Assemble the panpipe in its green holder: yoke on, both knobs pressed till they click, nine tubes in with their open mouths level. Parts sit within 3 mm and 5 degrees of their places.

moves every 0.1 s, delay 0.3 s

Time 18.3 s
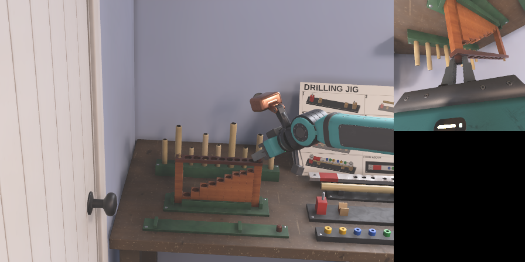C527 R549722638450567555426500433015

hold
R503495496
R507488491
R512492481500497501500
R517509471500493501500
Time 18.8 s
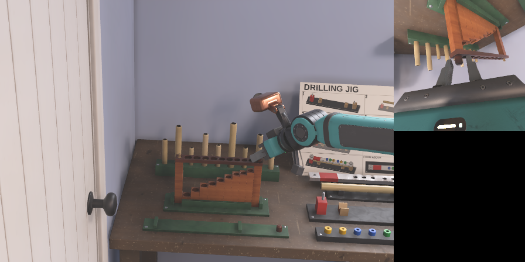C527 R549722638450567555426500433030

R520530463500489501503
R521542460501488500500
R521545459501487501500
R521546459501487501500
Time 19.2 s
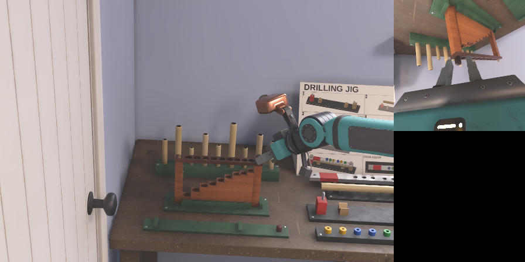C527 R553723631447566553429500429030

R520545460500488501500
R519543462500488500500
R516537467500490500503
R513527475500492500500
